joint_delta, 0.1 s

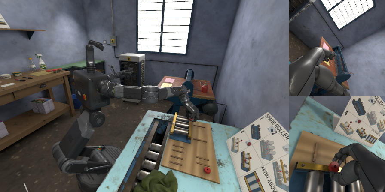R joints -34 103 26 83 64 -78 92, 415 -672 95, 0 0 -100, 7 -100 0, 23, tips 15 27 124, 24 66 125, 6 65 125, -10 42 56, -22 42 51. L joints 20 -1 0 132 14 -56 87, 522 143 259, 65 -75 10, -76 -65 4, 96, tips 15 12 123, 21 -106 124, 4 -106 125, -13 -107 122, -28 -104 102. Torso joints 262. Base. Camera -423 -1007 651, 65 64 -42, 71 -71 3

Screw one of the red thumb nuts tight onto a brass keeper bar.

R500500500500500501498503t500499500i500502500m500502500r500500500l501499500 L500500500500501500500500 B500500500
